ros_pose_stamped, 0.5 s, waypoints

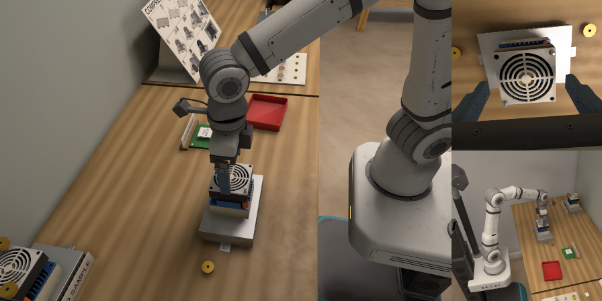R 457 223 152, 0 0 -100, 6 -100 0, 98. Camera 324 642 650, 22 -67 -71, -96 -26 -6
pose: {position: {x: 0.4573, y: 0.2229, z: 0.1521}, orientation: {x: 1.000, y: 0.029, z: -0.001, w: 0.001}}
gripper: {position: 0.0977}

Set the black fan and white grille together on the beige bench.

pose: {position: {x: 0.4575, y: 0.2229, z: 0.1189}, orientation: {x: 1.000, y: 0.029, z: 0.001, w: 0.005}}
